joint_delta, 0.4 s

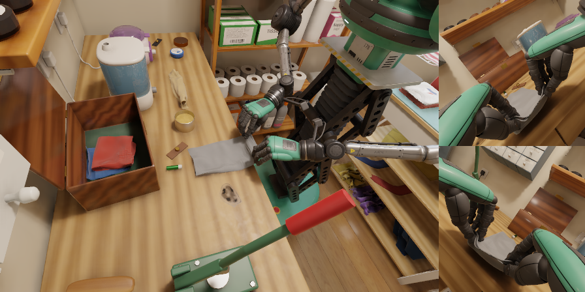R joints 17 29 -76 101 -46 -45 91, 367 57 50, 43 28 -86, 81 30 50, 0, tips 15 40 125, 21 52 126, 4 49 125, -13 47 121, -28 49 110. L joints -25 37 -21 111 -17 -6 47, 363 145 51, 43 -28 -86, -81 30 -50, 0, tips 14 -37 126, 20 -51 126, 5 -50 126, -12 -47 122, -27 -49 110. Torso joints 442. Base. Camera 652 510 614, -24 -58 -78, -96 27 10

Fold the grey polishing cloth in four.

R592531514588768452363500t503531485i498481491m501492496r500501501 L648662395589683331544500t504467485i499519492m500508496l500499500 B500500500
